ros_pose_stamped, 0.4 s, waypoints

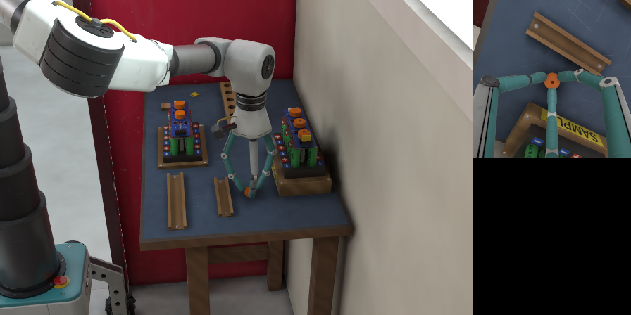R 569 -245 19, 0 0 -100, 1 100 0, 19, tips 0 -16 199, 14 8 200, -14 8 200. Camera 410 -1320 804, 10 83 -55, 99 -12 -1
pose: {position: {x: 0.5688, y: -0.2447, z: 0.0187}, orientation: {x: 0.003, y: 1.000, z: 0.001, w: 0.001}}
gripper: {position: 0.0192}
thumb: {thumb_x: 0.0000, thumb_y: -0.0161, thumb_z: 0.1988}
index: {index_x: 0.0141, index_y: 0.0075, index_z: 0.1995}
middle: {middle_x: -0.0139, middle_y: 0.0079, middle_z: 0.1995}

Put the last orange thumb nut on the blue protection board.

pose: {position: {x: 0.5524, y: -0.2243, z: 0.0481}, orientation: {x: -0.161, y: 0.987, z: 0.002, w: 0.000}}
gripper: {position: 0.0047}
thumb: {thumb_x: 0.0000, thumb_y: -0.0087, thumb_z: 0.1967}
index: {index_x: 0.0034, index_y: 0.0026, index_z: 0.1960}
middle: {middle_x: -0.0023, middle_y: 0.0016, middle_z: 0.1954}
